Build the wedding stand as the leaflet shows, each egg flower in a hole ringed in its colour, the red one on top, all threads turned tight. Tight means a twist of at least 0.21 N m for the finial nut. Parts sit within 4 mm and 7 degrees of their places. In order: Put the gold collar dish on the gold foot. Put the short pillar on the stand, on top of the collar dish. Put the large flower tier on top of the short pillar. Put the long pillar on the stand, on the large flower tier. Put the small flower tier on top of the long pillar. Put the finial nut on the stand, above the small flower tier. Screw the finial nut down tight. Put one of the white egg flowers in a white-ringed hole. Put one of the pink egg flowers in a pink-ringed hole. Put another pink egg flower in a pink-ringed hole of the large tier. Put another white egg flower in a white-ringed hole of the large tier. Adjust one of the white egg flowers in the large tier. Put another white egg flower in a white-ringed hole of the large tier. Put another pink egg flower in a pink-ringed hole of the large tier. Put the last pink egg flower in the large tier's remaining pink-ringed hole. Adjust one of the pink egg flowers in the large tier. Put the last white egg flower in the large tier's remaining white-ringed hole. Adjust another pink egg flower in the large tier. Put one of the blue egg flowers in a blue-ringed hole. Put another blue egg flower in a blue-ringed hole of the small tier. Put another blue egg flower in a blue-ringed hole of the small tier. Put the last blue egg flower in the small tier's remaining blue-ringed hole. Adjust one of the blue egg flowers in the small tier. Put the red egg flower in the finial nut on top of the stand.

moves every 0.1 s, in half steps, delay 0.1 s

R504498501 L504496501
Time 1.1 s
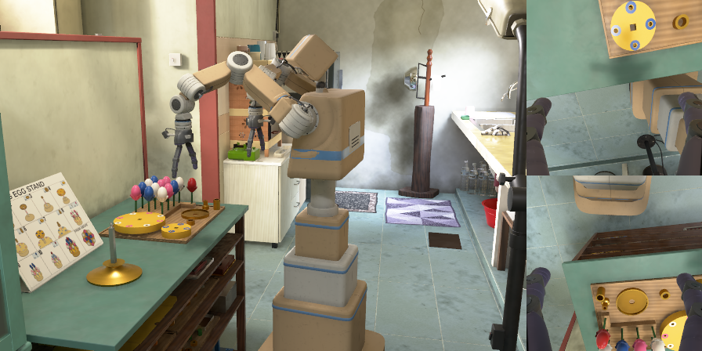C514 R491602790500600500463500407126t500426646i500574647e516524837 L429606717500600500537500593126t500575646i500426647e478517738

B501505503
B502517511
B504532521
B506544529
B507550533
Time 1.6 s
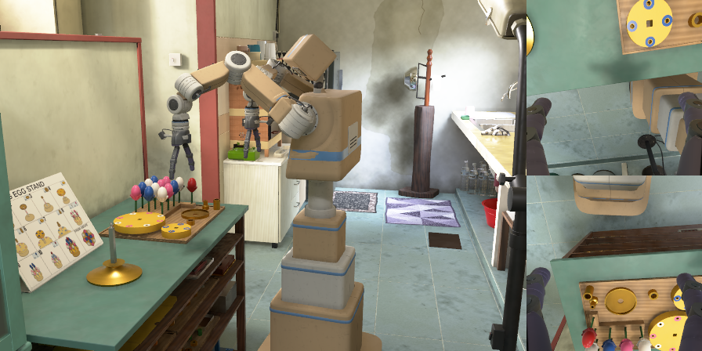C514 R484602775500600500468500405126t500426646i500574647e507524822 L426606699500600500532500595126t500575646i500426647e474517722

B506550533
L506494506 B506545529
B504531521
B502516511
hold
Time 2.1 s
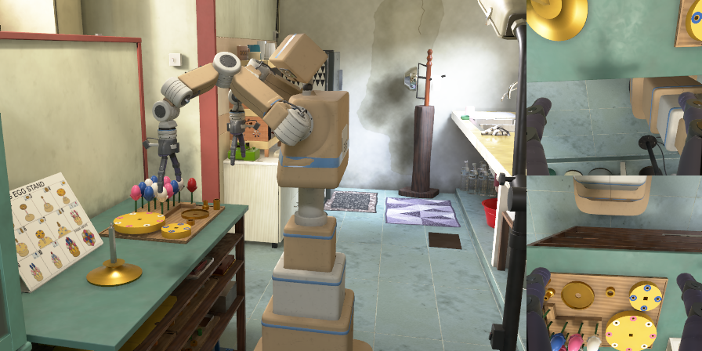C514 R474602750500600500477501403126t500426646i500574647e493524802 L423606669500600500523499597126t500575646i500426647e470517698

hold
hold
hold
hold
hold
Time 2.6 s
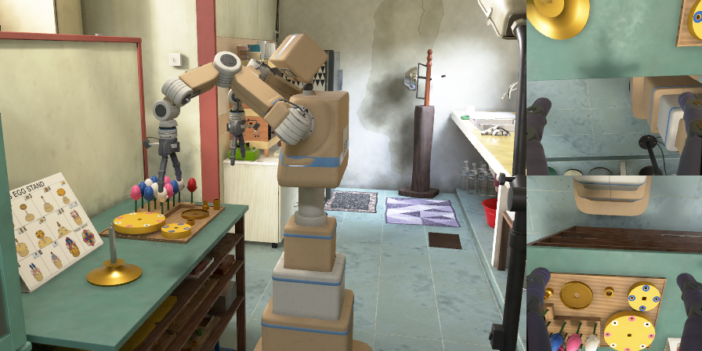C514 R475602750501600500477500403126t500426646i500574647e493524800 L424606669500600500523500597126t500575646i500426647e469517697

hold
hold
hold
R489516515500496506500e501498511
R469536534500492513500e500494525
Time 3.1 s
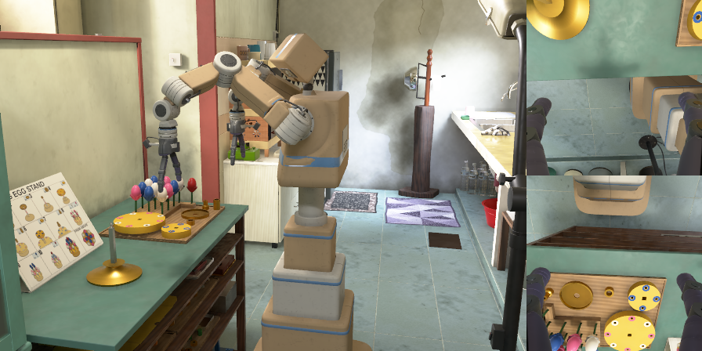C514 R473604752499600500478500402126t500426646i500574647e493524801 L424606669500600500523500597126t500575646i500426647e469517698

R452558555501488517500e493504540
R439574568500484523500e483524549
R432582574500484525500e477542556
R430584575499484527500e478550558
R430584575501482528500e479562562
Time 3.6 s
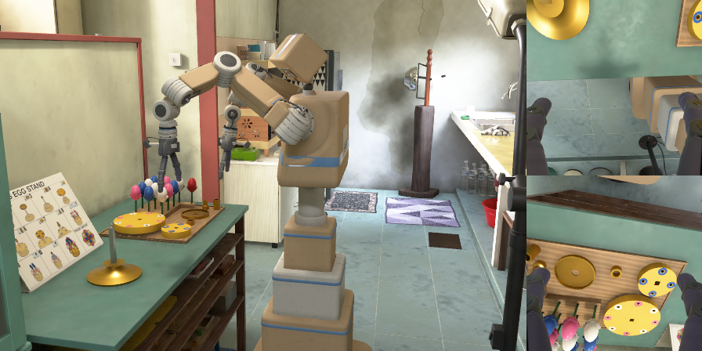C514 R456624769479598499492497400126t500426646i500574647e489531814 L423606669500600500523500597126t500575646i500426647e469517698

R432584574501482528500
R430586575500482530500
R429586577500482530500
R432582574501484528500
R436576569500486525500e508586564
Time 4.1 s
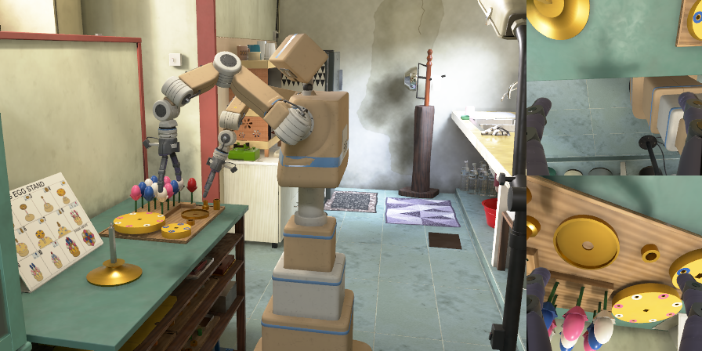C514 R435647788457590495509498400126t500426646i500574647e486550831 L424606669500600500523500597126t500575646i500426647e470517697

R452556553499488521500e513578555 Le494504498
R470538538501492515500e512558538
R485518520501496509500e508536520
R496504505
hold
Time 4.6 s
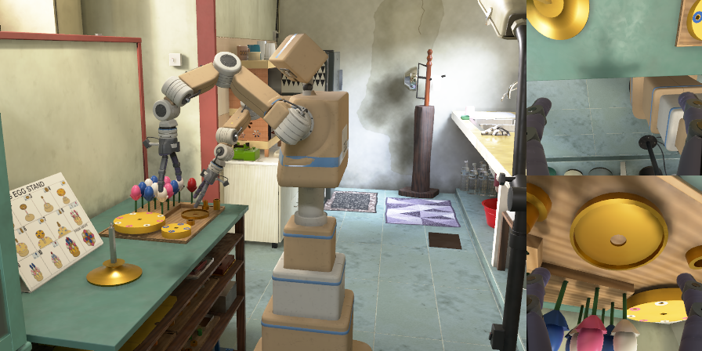C514 R427656797448585492516500401126t500426646i500574647e488562839 L424606670500600500523500597126t500575646i500426647e469517698

hold
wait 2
R504496501
R504494501
hold
hold
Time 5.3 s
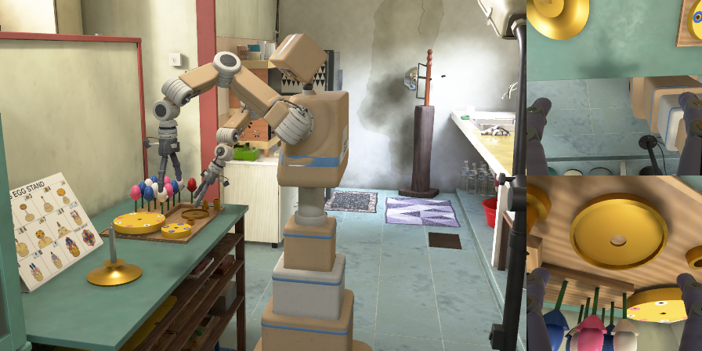C514 R427656797448585492516500401126t500426646i500574647e488562840 L424606669500600500523500597126t500575646i500426647e469517698

hold
R501518496
R502536494
R502540494
R501538496
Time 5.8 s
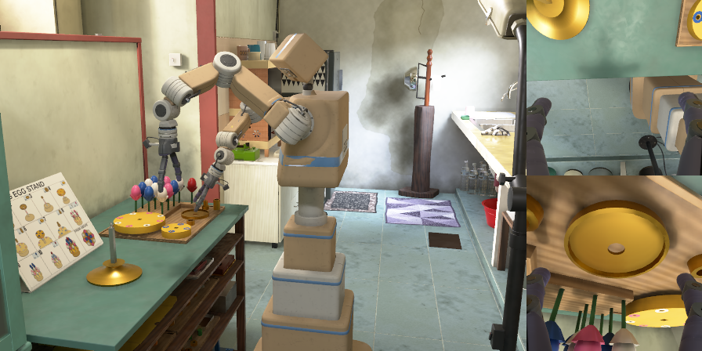C514 R427663796448585492516500401126t500426646i500574647e488567838 L424606669500600500523500597126t500575646i500426647e469517698

R503534499e504540499
R504530501
R504518501
hold
hold
